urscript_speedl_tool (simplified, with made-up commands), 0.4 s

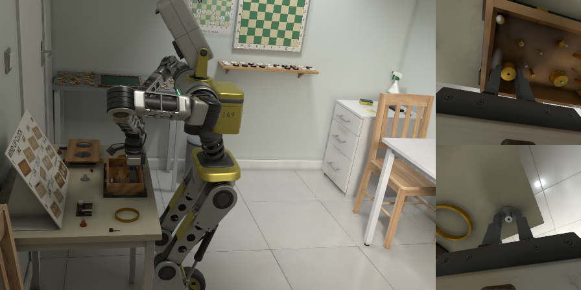R -299 832 1988, 0 100 0, 4 0 100, 27. L -240 813 1593, 0 100 0, -21 0 98, 26. Base. Camera 854, 4 37 93, 99 -11 0

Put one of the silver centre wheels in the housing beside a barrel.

right: speedl(in_tool([-0.001, 0.000, 0.002, 0.00, 0.00, 0.00]), a=5)
right: rq_move(192)
left: speedl(in_tool([0.000, 0.000, 0.023, 0.00, 0.00, 0.00]), a=5)
left: rq_move(253)
set_base([0.000, 0.000, 0.000])
